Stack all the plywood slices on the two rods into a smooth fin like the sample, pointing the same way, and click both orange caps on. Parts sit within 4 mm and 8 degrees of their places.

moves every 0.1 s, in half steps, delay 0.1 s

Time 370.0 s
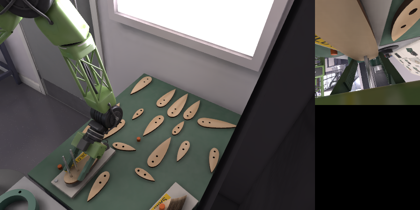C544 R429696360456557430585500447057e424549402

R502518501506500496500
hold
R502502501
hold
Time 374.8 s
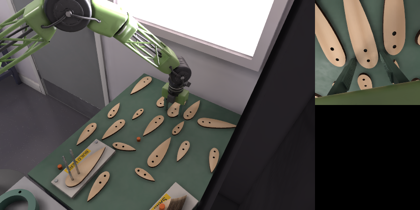C544 R524706451500600500586500448065e435571429

R500504500
hold
hold
R500502500500500500488
hold
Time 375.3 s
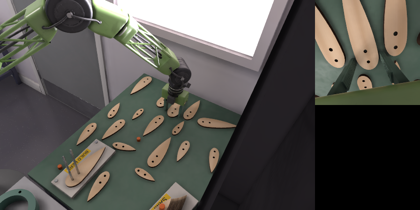C544 R523707451500600500586500448065e436572429

hold
hold
R496490494500500500496
R485476484
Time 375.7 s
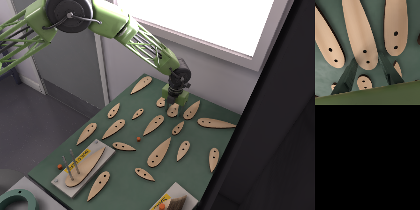C544 R523707451500600500586500448055e436572429

R467460468
R448456450
R436454437
R431452433
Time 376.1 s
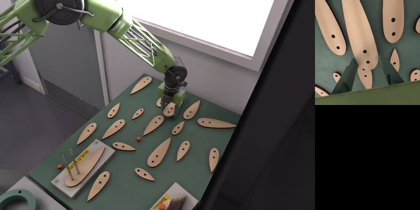C544 R517700445500600500586500448055e431562425

R429454434
R430456432500502500500
R430456432
R430456432
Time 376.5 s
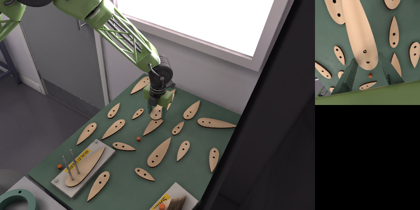C544 R502690431501600500585499448055e420546416

R430456432
R430458432
R430458431
R430460431
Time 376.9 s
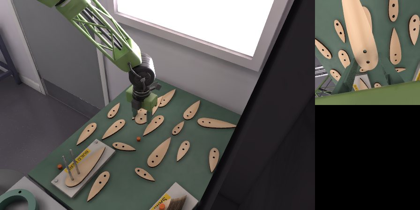C544 R487681416501600500585499448055e409533406

R428460432499502502500
R428460432
R428462430
R428464430
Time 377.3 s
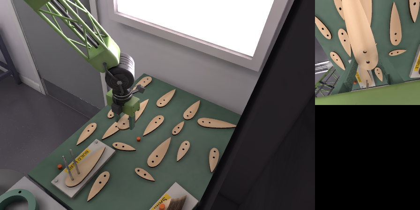C544 R471673401501600500585499447055e396521397

R428464432
R428466430
R427468427
R426472429
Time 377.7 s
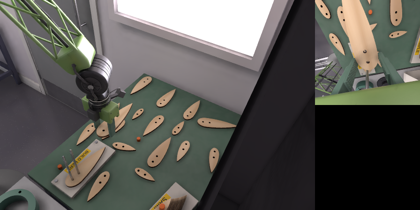C544 R456665386501600500585499447055e382512389

R428474430
R430480432
R436488437
R443500446
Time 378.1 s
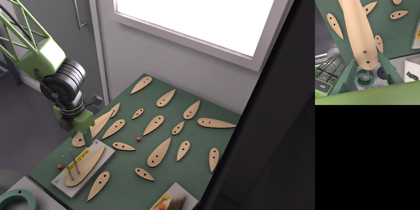C544 R440660371501600500585500447055e369505381

R460512459
R473522475
R486520486
R495510496500502500500
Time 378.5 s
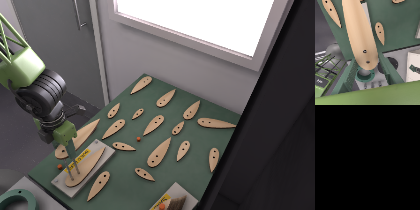C544 R431662362500600500585500447055e366504376

R500502500
hold
hold
R500504500500498500500
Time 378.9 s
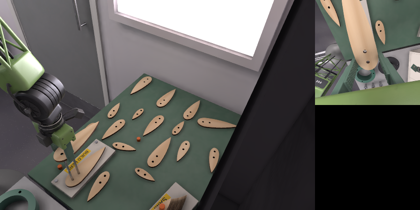C544 R430663361500600500584500446055e366504375

R501508498
R501512498
R500512500
R502514501
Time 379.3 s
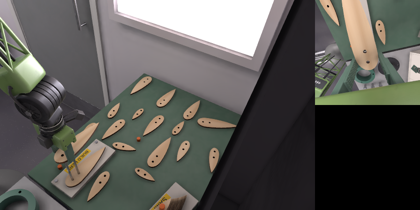C544 R430665361500600500585500447055e368505375

R500516500
R500520500494500504500
R499524497486500508500
R499530497480500514500
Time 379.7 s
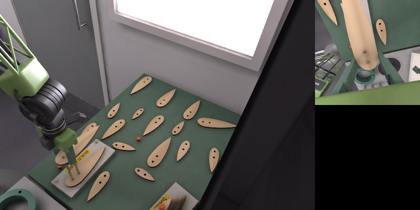C544 R430668361498600497585500447055e371506375

R499530497474500518500
R499530497469500518500
R499530497468500518500
R499532497469500518500
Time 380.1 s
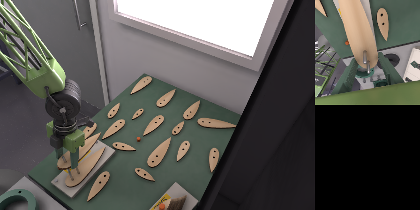C544 R430675361486597478585500447055e381512380

R499534497469500520500
R499532497469500518500
R499530497469498518500
R501524498469500518500
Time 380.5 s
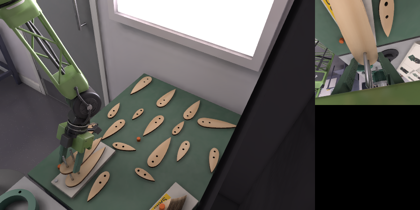C544 R429681360473586457585500447055e395521388

R501522498469500520500
R500530500469500518500
R502540501469500518500
R502540501469500518500
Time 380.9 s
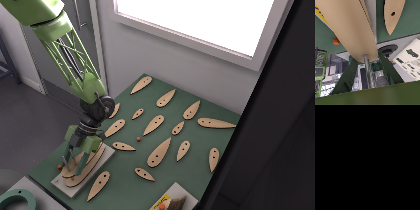C544 R429687360462570439585500447055e410533396

R502536501472500517500
R502534501492500505500
R502536501511500494500
R500526500
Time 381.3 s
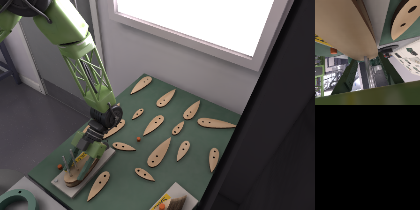C544 R429695360457558431585500447055e423547402

R502520501506500496500
hold
hold
hold
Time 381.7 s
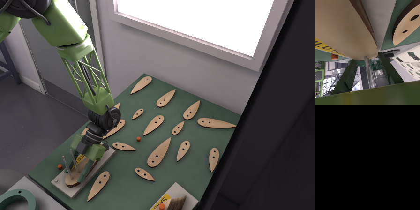C544 R429698360458562433585500447055e423548400

R500500500500500500500
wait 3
R500500500500500500515
R500500500500500500508
hold
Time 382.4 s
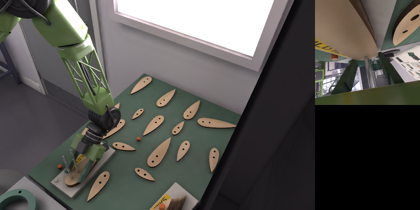C544 R429698360458562433585500447057e424548400

hold
R506496507
R519482518500502500500
R537474533500506500500
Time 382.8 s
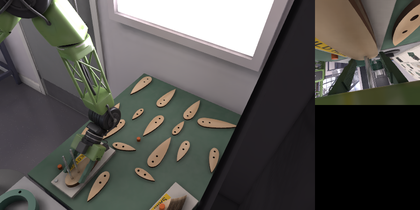C544 R430698360458562433585500447063e423548401

R560476544500512500500
R581484552500516500500
R589490553500520500500
R591494554500520500500
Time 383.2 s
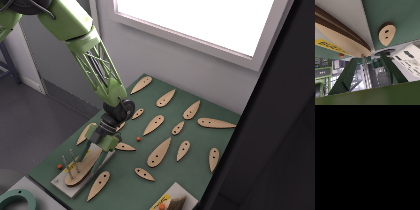C544 R442693369453562437580500440063e424548405

R593498555503522499500
R594500557503524497500
R594502555507526492500
R596504556512528485500
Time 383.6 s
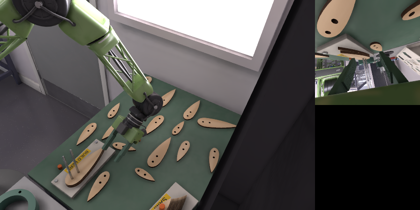C544 R462692381444563446569500428063e430558408

R596504556514530480500
R599506559515530478500
R599508559516530474500
R600508558515530472500
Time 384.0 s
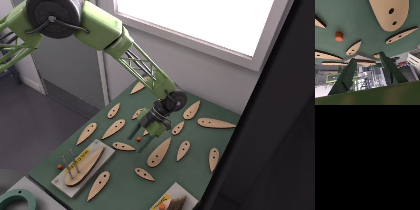C544 R483692394443575465552500415063e436565407

R602508558514532469500
R604510559512530468500
R602510558511530466500
R604510559509530465500
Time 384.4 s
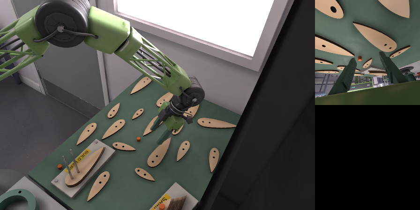C544 R504694407455588484532499405063e439571407

R604510559508530467500
R606514560507528466500
R605512557504528467500
R603510556501526468500
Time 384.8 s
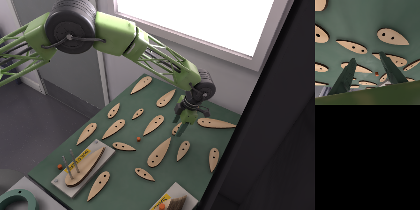C544 R527696419475597497511500401063e443577410

R601514554500522472500
R595512549500518477500
R580512541501516481500
R564510533499512485500
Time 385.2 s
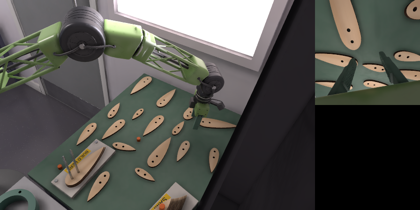C544 R548698431494600500494500400063e447588415

R548510525499510491500
R532510517
R516508508
hold
